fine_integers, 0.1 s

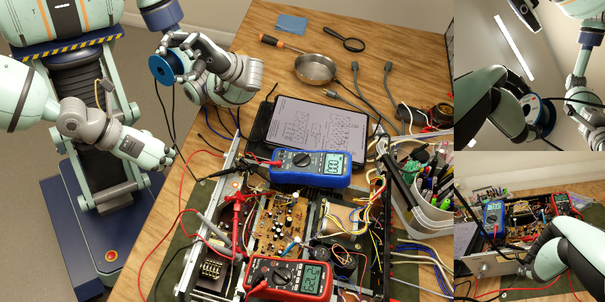R 529 85 219, -26 57 -78, 91 41 -1, 0, tips 15 38 124, 17 54 125, 6 45 63, -10 43 56. L 455 126 386, 41 -90 16, 69 19 -70, 37, tips 16 -20 123, 24 -73 125, 6 -71 125, -10 -43 56. Camera 1066 -112 879, -55 35 -75, 49 87 5
52920,8479,21871,-13790,-21232,-4744,0,1493,3756,12414,1662,5449,12548,634,4472,6276,-1031,4281,5567,45539,12591,38611,2893,15893,-15525,3694,1557,-2018,12345,2395,-7290,12486,648,-7133,12467,-1001,-4288,5557

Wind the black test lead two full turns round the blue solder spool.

51320,7768,20777,-13809,-21213,-4635,0,1796,5444,11811,1931,3825,11891,631,4471,6287,-1033,4278,5576,46072,12764,39425,2882,15871,-15529,2234,1699,-4557,11735,2230,-6048,12283,602,-6070,12165,-997,-4211,5631
